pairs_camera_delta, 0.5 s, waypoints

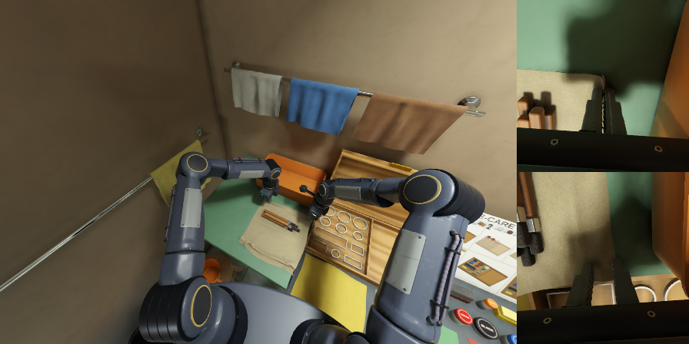R 236 205 803, -14 64 76, 50 -61 61, 21. L 53 144 876, 0 70 71, 50 -62 61, 2. Base. Head 15 45. Camera 737, 0 -70 -71

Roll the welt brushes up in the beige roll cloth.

R: position x=+1 y=+3 z=+5 | L: position x=+0 y=-1 z=+0 rotation rx=-0.1 ry=-0.1 rz=+0.1 grip=+1 | base forward=+0 left=+0 turn_left=+0.0 | head pan=+0.2 tilt=+0.0
